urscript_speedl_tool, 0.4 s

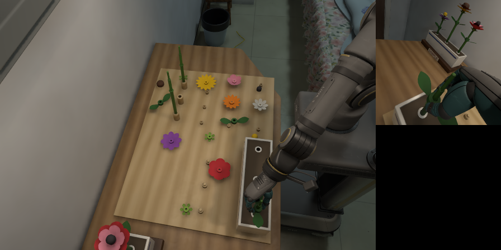R 132 728 187, 9 95 -31, -95 0 -30, 9, tips 13 24 105, 13 53 105, 6 38 54. Base. Camera 878, -6 85 53, 100 7 0

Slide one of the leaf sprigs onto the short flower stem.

speedl(in_tool([-0.006, 0.001, 0.017, 0.00, 0.00, 0.00]), a=5)
rq_move(222)
set_thumb([-0.002, -0.022, 0.004])
set_index([-0.003, 0.019, 0.005])
set_middle([0.000, 0.000, 0.000])
set_base([0.000, 0.000, 0.000])
